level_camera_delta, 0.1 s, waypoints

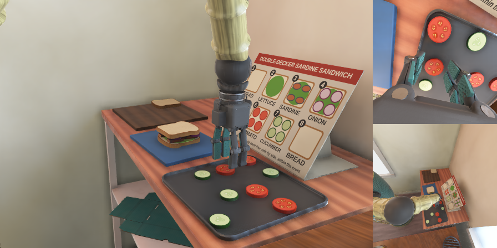R 111 350 788, 0 100 0, 53 0 -85, 56. Base. Camera 394, 0 32 95, 100 0 0

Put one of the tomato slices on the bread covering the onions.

R504524500500499500500 B500500500
